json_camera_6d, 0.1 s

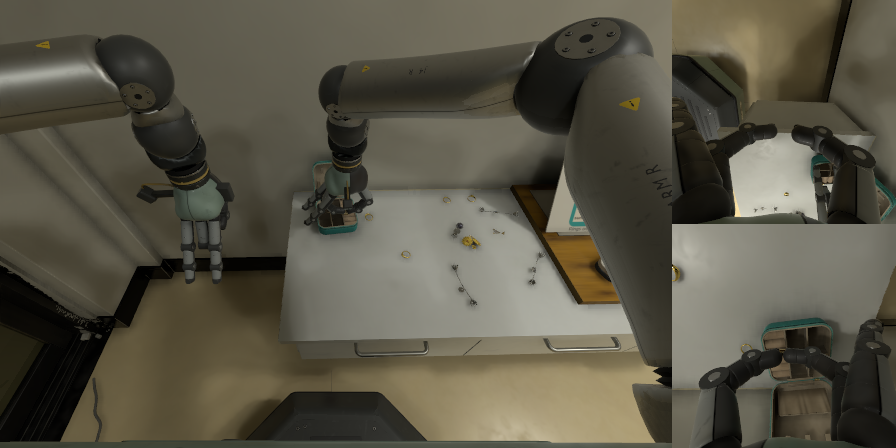R 22 -27 693, 0 64 77, -100 6 -5, 0, tips 0 -11 129, 23 90 139, 0 7 130, -23 95 136. L -226 20 565, 0 63 78, 1 -78 63, 14, tips 0 17 129, 23 -103 129, 0 -15 131, -23 -103 129. Base. Head 0 50. Camera 579, 0 -64 -77
{"right": {"position": [0.022, -0.027, 0.693], "rotation": [0.080, 0.765, -0.639, -0.997, 0.064, -0.048], "gripper": 0.000, "thumb": [0.000, -0.011, 0.129], "index": [0.023, 0.090, 0.139], "middle": [0.000, 0.007, 0.130], "ring": [-0.023, 0.095, 0.136]}, "left": {"position": [-0.226, 0.020, 0.565], "rotation": [-1.000, -0.008, 0.005, 0.009, -0.777, 0.630], "gripper": 0.014, "thumb": [0.000, 0.017, 0.129], "index": [0.023, -0.103, 0.129], "middle": [0.000, -0.015, 0.131], "ring": [-0.023, -0.103, 0.129]}, "base": [0.000, 0.000, 0.000], "head": [0.001, 0.874]}

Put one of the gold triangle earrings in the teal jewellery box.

{"right": {"position": [0.005, -0.027, 0.696], "rotation": [0.123, 0.765, -0.632, -0.992, 0.095, -0.078], "gripper": 0.000, "thumb": [0.000, -0.009, 0.128], "index": [0.023, 0.095, 0.135], "middle": [0.000, 0.004, 0.129], "ring": [-0.023, 0.097, 0.135]}, "left": {"position": [-0.226, 0.020, 0.565], "rotation": [-1.000, -0.009, 0.004, 0.009, -0.777, 0.630], "gripper": 0.014, "thumb": [0.000, 0.017, 0.128], "index": [0.023, -0.103, 0.129], "middle": [0.000, -0.015, 0.131], "ring": [-0.023, -0.103, 0.129]}, "base": [0.000, 0.000, 0.000], "head": [-0.001, 0.874]}
